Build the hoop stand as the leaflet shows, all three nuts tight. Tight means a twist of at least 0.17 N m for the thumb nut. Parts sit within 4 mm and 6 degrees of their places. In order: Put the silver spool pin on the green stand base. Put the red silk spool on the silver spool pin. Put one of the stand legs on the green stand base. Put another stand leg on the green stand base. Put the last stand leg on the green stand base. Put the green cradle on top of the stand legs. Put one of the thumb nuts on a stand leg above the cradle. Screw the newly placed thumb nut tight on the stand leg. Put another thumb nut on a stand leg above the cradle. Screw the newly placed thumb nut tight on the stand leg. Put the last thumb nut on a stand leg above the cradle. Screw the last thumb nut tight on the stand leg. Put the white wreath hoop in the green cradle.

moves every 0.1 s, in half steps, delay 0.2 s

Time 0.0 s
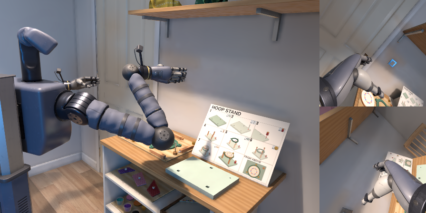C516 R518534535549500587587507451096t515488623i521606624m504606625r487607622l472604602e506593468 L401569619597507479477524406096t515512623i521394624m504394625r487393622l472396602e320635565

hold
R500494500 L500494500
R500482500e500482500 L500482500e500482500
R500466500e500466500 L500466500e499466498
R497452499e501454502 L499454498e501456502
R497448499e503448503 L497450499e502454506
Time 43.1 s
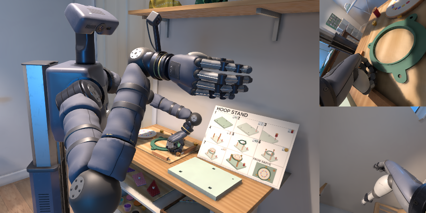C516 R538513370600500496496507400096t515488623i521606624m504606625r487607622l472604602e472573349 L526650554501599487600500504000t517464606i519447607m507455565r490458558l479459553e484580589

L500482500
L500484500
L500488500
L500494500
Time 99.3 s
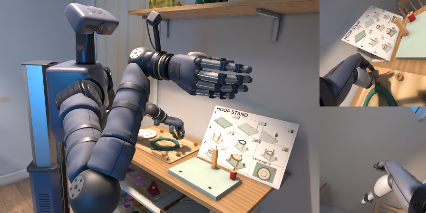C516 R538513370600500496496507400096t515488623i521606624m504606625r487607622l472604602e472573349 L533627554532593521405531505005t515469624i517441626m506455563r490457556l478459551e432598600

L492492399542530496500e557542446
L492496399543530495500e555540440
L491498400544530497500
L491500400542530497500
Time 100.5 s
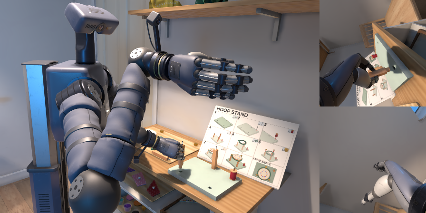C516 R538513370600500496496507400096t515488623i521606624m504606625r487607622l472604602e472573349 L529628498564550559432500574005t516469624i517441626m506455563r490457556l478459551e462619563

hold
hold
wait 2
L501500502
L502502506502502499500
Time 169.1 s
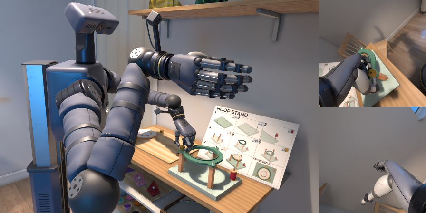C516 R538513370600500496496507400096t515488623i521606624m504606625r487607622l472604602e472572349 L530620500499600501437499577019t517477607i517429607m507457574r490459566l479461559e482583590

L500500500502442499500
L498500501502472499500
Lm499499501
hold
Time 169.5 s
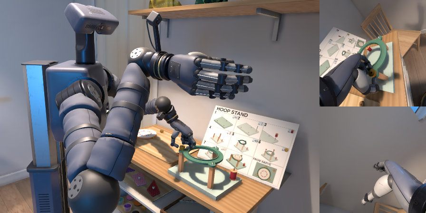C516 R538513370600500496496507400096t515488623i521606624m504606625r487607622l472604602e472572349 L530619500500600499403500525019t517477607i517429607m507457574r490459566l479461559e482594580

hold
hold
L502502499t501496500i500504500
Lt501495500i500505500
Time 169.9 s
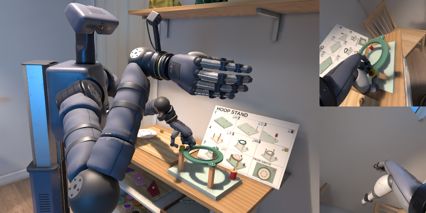C516 R538513370600500496496507400096t515488623i521606624m504606625r487607622l472604602e472572349 L530619500500600500402500521019t517477607i517429607m506456575r490459566l479461559e483595579

L500502500500502500500
Li500505500
Li501505500
L500500500500506500500t499503500i500505500
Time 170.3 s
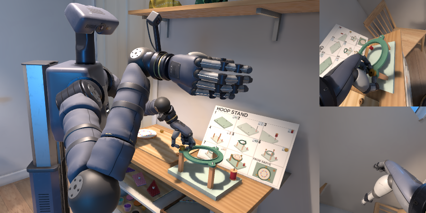C516 R538513370600500496496507400096t515488623i521606624m504606625r487607622l472604602e472572349 L530620500500600500402500522013t517473607i517433608m506456574r490459566l479461559e483595579

L502500499500524500500t499501499i500501499
L502500499500546500500t500496498i501504498m500500498r500500498l500500499
L501500502501572502500t501491497i501506497m501500497r500500497l501500497
L501500502499592503500t501491497i501507497m501500497
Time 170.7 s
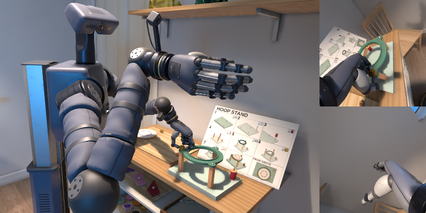C516 R538513370600500496496507400096t515488623i521606624m504606625r487607622l472604602e472572349 L531620500500600500406500535013t517474606i518436608m506456574r490459566l479461559e481592583

L500500500498598501500t501491497i502509496m500500497r500500497l501499497
L502500499497598499500m500500497r500500497
L501500497498598501500t500491497m500500497l500500498
L501500497498598501500m500500497r500500497l500500498
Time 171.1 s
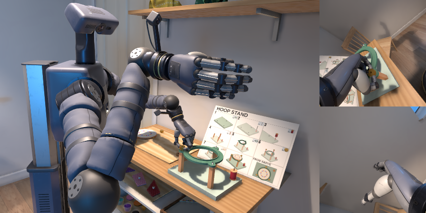C516 R538513370600500496496507400096t515488623i521606624m504606625r487607622l472604602e472572349 L531620500500600501449499586009t518471606i518437607m506456570r490459562l479460556e482584589

L499500498498600501500
L499500498498602501500m500500497r500499497l500499498
L498500496501602502500
L498500496501602502500m500500497r500499498l500499498
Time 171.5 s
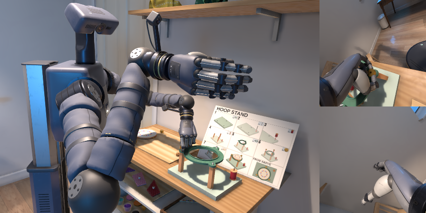C516 R538513370600500496496507400096t515488623i521606624m504606625r487607622l472604602e472572349 L531620499500600500511500599008t518470606i519437607m506456567r490460559l479460554e488582584

L497500499500604500500
L497500499500602500500e549474425
L497500499503586501500m500499499r499499499e544454440
L498500501503564501500e535448459
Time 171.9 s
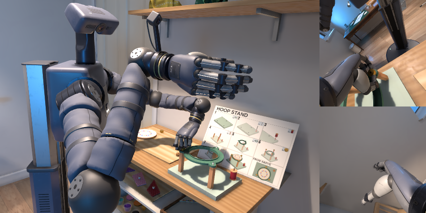C516 R538513370600500496496507400096t515488623i521606624m504606625r487607622l472604602e472572349 L531620499500600499583501556008t518470606i519437607m506456564r490459557l478459551e502578565

L499500503502538499500t500495498i500507497
Lt500498499i500505499r500499499
hold
L500500500r500499500
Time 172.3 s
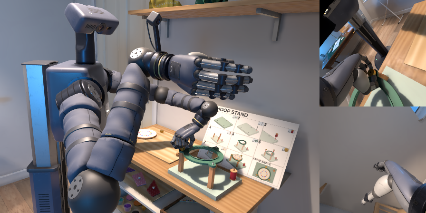C516 R538513370600500496496507400096t515488623i521606624m504606625r487607622l472604602e472572349 L530620499500600500598500518009t518470606i518437608m506455563r490458556l478459551e507571560

hold
Li500504498
L500500500500494500500t500499500i500501500
L500500500500484500500t500501500i500499500
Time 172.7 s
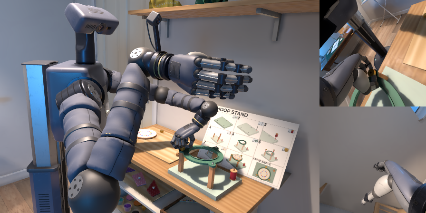C516 R538513370600500496496507400096t515488623i521606624m504606625r487607622l472604602e472572349 L530620499500600500598500518009t518470606i518436608m506455563r490457556l478459551e507571560

L501502502500462500500t500502500i500498500e490500528
L501502502500438500500t500504500i500497500
L501500502500412500500t500505501i500495500m500500501r500501500
L501498502500394500500t499504500m500501505r500500503l500501504
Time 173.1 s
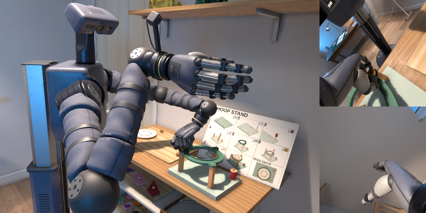C516 R538513370600500496496507400096t515488623i521606624m504606625r487607622l472604602e472572349 L531620499500600501589500545013t518473607i518433609m506455563r490457556l478459551e504572566

L502498504499386498500i499497499m500502507r500502505l500501503e442506589
L500498504499388498500t499501499i499499499m500501507r500501504l500502506
L499498503499396498500m500500506r500503504
L500498500499402498500r500502504l501501504
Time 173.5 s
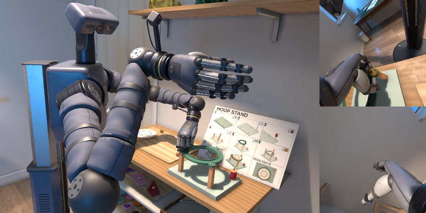C516 R538513370600500496496507400096t515488623i521606624m504606625r487607622l472604602e472572349 L531620499500600501537499593018t518477607i517429608m506457569r490458560l478460554e496574579

L498500501498406501500m500500503e461508536
L497500499498408501500r500500502e460548514
L497500499500406500500l500500501e462588486
L499500503502398499500r500499501e473592466
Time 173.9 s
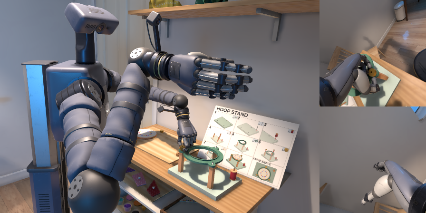C516 R538513370600500496496507400096t515488623i521606624m504606625r487607622l472604602e472572349 L531620499499600500457499590019t517477606i517429608m506457574r490461565l479461559e484578591

L501500502502396499500r500499501
L503498501500408500500
L500498500500428500500
L498502501502460499500
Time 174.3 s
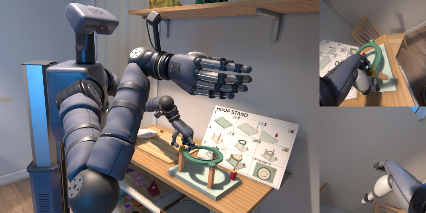C516 R538513370600500496496507400096t515488623i521606624m504606625r487607622l472604602e472572349 L531619500499600499408500538019t517477606i517429608m506457574r490460566l478461560e481593583

hold
hold
L500500500
hold
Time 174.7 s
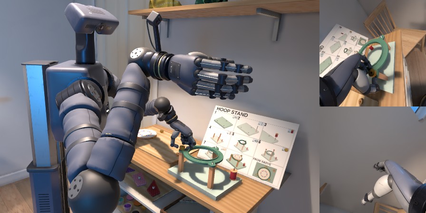C516 R538513370600500496496507400096t515488623i521606624m504606625r487607622l472604602e472572349 L530620500500600500402500521019t517477606i517429608m506457574r490460566l478461560e482595579

hold
L500500500500480500500t500495500i501505500
L501502502500464500500
L498502501501474502500i501505500
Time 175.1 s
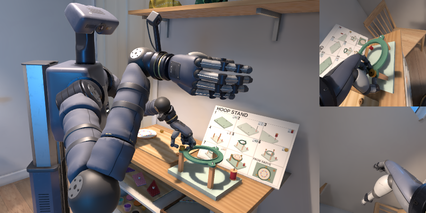C516 R538513370600500496496507400096t515488623i521606624m504606625r487607622l472604602e472572349 L531619500500600500402500520019t517477606i517429608m506457574r490460566l478461560e482595579

L500500500503492501500t500498500i500505500
Li500505500
L500500500500506500500t500502500i500501500
L500500500500526500500t500498499i501503498m500500498r500500498l501500498
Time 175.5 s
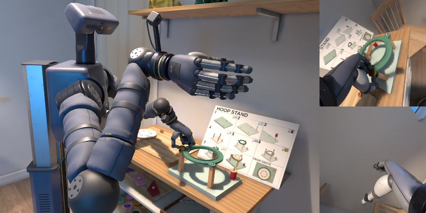C516 R538513370600500496496507400096t515488623i521606624m504606625r487607622l472604602e472572349 L530620500499600501400499504011t517472606i518436608m506457574r490460566l478461560e484598575

L500500500500550500500t500493497i501506496m500500497r500500497l501500497
L500502500498576501500t500492497i501507496m500500497r500500497
L500502500498598501500t501491496i502510496m500500497r500500497l501500497
L500500500498606501500t501491497m500500497r500500497e495444550
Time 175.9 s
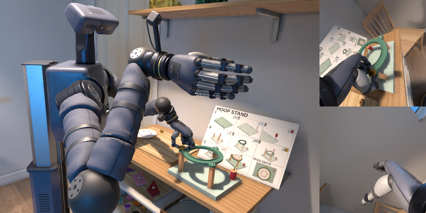C516 R538513370600500496496507400096t515488623i521606624m504606625r487607622l472604602e472572349 L531620500499600501408499540010t517472606i518436607m506457572r490460563l479461557e481593582

L502500499498604501500m500500497r500500497l501500498e516422539
L502502499498600501500m500500497r500500497l500500498e534410525
L502502499498596501500e539436499
L502502499498598501500t500492496m500500497r500499497l500500498
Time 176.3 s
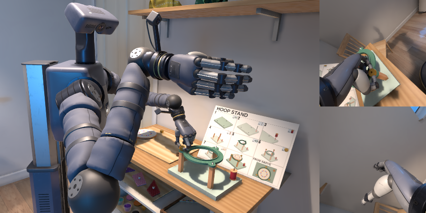C516 R538513370600500496496507400096t515488623i521606624m504606625r487607622l472604602e472572349 L531620499500600501463499593009t518471606i518436608m506457568r490460560l479461554e484577590

L499502498498602501500
L499502498498604501500m500500497l500499498
L499502498501608502500
L499502498501610502500m500499498r499499499l500499499
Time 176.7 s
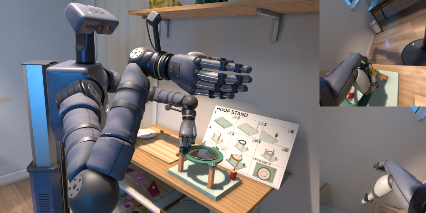C516 R538513370600500496496507400096t515488623i521606624m504606625r487607622l472604602e472572349 L531620499500600500527500596009t518471606i518436608m506457565r491459557l479461553e491575585

L499502498500610500500e555482414
L497502499500598500500
L498500501502576499500m500499500r500498499l500499500e532478441
L501500502502548499500
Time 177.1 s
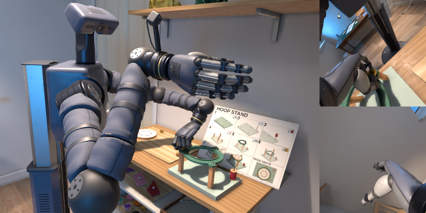C516 R538513370600500496496507400096t515488623i521606624m504606625r487607622l472604602e472572349 L531620499500600499589501546009t518471606i518437608m506456563r490458556l478460551e503573568

L501500502502520499500
hold
hold
hold
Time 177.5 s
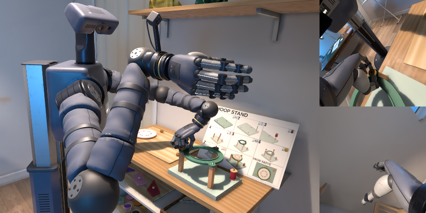C516 R538513370600500496496507400096t515488623i521606624m504606625r487607622l472604602e472572349 L530620499499600500598501519010t518471606i518437608m506455563r490457556l478459551e507570560

L500500500500496500500t499496498i500505498e502492504
L500500500500488500500t500500499i500501500
L501500502502468499500t500502500i500499500
L501500502502446499500t500503501i500498500
L501500502499422498500t500504501i500496499
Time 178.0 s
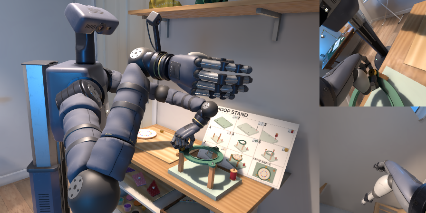C516 R538513370600500496496507400096t515488623i521606624m504606625r487607622l472604602e472572349 L530620499499600500597501526011t518471606i518436608m506455563r490457556l478459551e506570562

L501498502499406498500t499505500i499494500m500501503r500501502l500500502e457510579
L501498502500398500500t499503499m500501507r500504503l500501504
L501498502500396500500i499498500m500502507r500501505l500501503
L501500502499396498500m500500506r500501503l501502505
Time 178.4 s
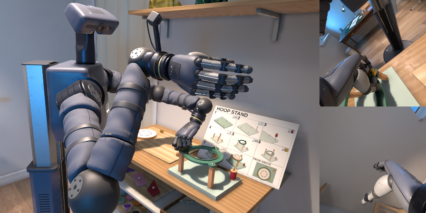C516 R538513370600500496496507400096t515488623i521606624m504606625r487607622l472604602e472572349 L531620499500600501571499570017t518475607i518432608m506455564r490457556l478459552e501572573

L501500502499400498500m500500505r500499505l501500503e449492565
L498500501497414499500l500500503
L498498501497434499500r500499503l500500502
L498500501498462501500r500500502
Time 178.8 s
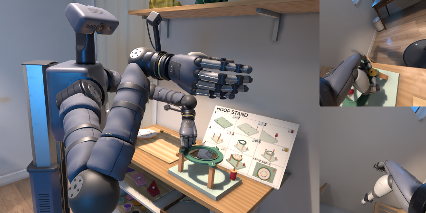C516 R538513370600500496496507400096t515488623i521606624m504606625r487607622l472604602e472572349 L531620500500600501493499600019t517477606i517429608m506456573r490459562l478460557e488571590

hold
Lr500501501l501500501
L500500500r500501501
hold
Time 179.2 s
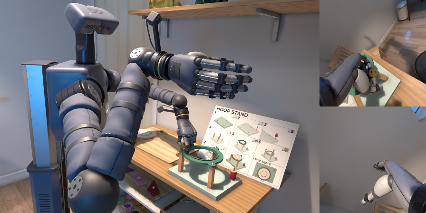C516 R538513370600500496496507400096t515488623i521606624m504606625r487607622l472604602e472572349 L531620500500600500470500595019t517477606i517429608m506456574r490459565l478461559e486571592

hold
L500500500502492499500t500495500i500505500
L500500500502484499500
Li500505500
Li500505500
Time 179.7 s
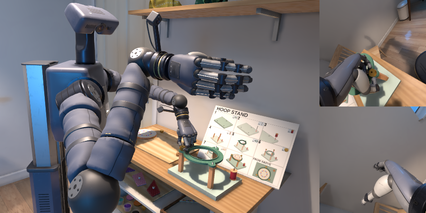C516 R538513370600500496496507400096t515488623i521606624m504606625r487607622l472604602e472572349 L531620499500600500468500595017t517476606i517431608m506456574r490460566l479461560e486571592

Lt500499500i500505500
L500500500500506500500t500502500i500501499
L499500498500524500500t501497498i501504497m500500498r500500498l500500498
L499500498500544500500t500493497i501506496m500500497r500500497
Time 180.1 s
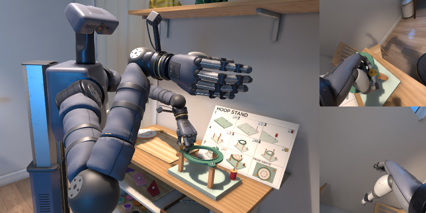C516 R538513370600500496496507400096t515488623i521606624m504606625r487607622l472604602e472572349 L531620499500600501464499593011t517473606i518436608m506456574r490460566l479461560e486571592

L500500500500568500500t500492497i501507497m500500497l501500497
L500500500500586500500t500491497i502509497m500500497r500500497
L499502498500594500500i502510497m500500497r500500497l501500498
L499502498500600500500m500500497r500500497l500500498
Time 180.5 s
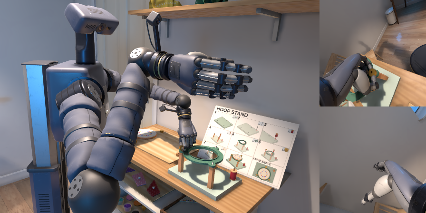C516 R538513370600500496496507400096t515488623i521606624m504606625r487607622l472604602e472572349 L531620500500600501503499600010t518471606i518436607m507456571r490460563l479461557e491572587

L499502498500602500500i501510496m500500497r500500497l500500498e553494426
L499502498500602500500
L500502500501586502500m500500497r500499497l500499498
L498502501501562502500
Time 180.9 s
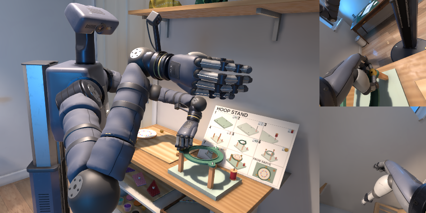C516 R538513370600500496496507400096t515488623i521606624m504606625r487607622l472604602e472572349 L531620499500600500571500571010t518471606i518436608m507456567r490460560l479460554e502571571

L498502501502536499500e516488471
Lm500499498r499499499l500499498
hold
hold
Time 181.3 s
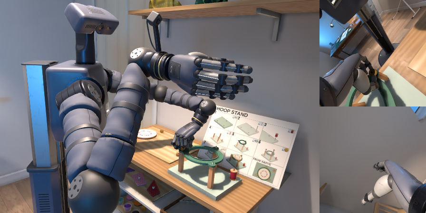C516 R538513370600500496496507400096t515488623i521606624m504606625r487607622l472604602e472572349 L530620499499600500592501538009t518471606i518436608m507456565r491459557l479459553e506570564

L500502500500496500500t500493497i502509496r500499499
L500502500500488500500t500497499i501504499
L501502502500466500500t500501500i500499500r500501500
L501502502500440500500t500502500i499498500r500501501l500500501
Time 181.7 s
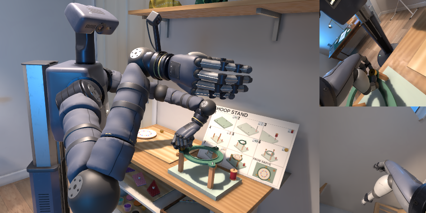C516 R538513370600500496496507400096t515488623i521606624m504606625r487607622l472604602e472572349 L530620499500600500592500539010t518471607i518436608m507455563r490458556l478459551e505569565

L502500504499416498500t500504500i499497500
L501500502499398498500t500505500i499496499e451504579
L501498502500392500500t499505500i499495500m500501504r500500502l501502502
L501498502500392500500t499502500m500500506l500501502
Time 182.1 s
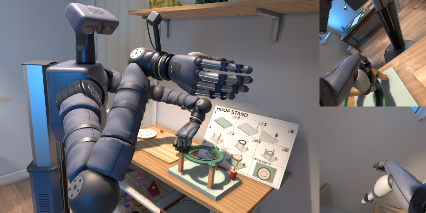C516 R538513370600500496496507400096t515488623i521606624m504606625r487607622l472604602e472572349 L531620499500600501569500573013t518473607i517434608m507455563r490459557l478459552e500572574

L501498502499398498500i500498500m500500506r500501506l501502504
L498498501499408498500m500500506r500501504l501501505
L497500499497412499500m500501505e465520525
L497500499497410499500r500500502l500500503e465562504
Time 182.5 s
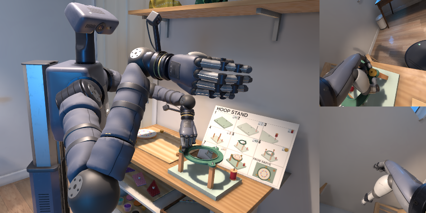C516 R538513370600500496496507400096t515488623i521606624m504606625r487607622l472604602e472572349 L531620500500600501495499600020t517477607i517429608m507456569r490459560l478460554e489571589

L498500501500410500500m500500502r500500502e469588483
L502498504500418500500r500500502e482578468
L503498503500434500500r500500502
L503500501502462499500
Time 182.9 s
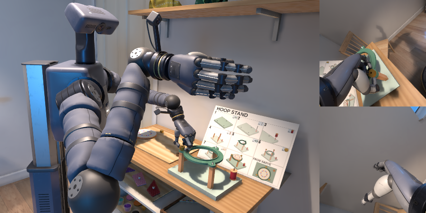C516 R538513370600500496496507400096t515488623i521606624m504606625r487607622l472604602e472572349 L530620499499600500429500570019t517477607i517429608m507456574r490460564l479461559e481585589

hold
hold
hold
L498502501500496500500t501495500i501505500
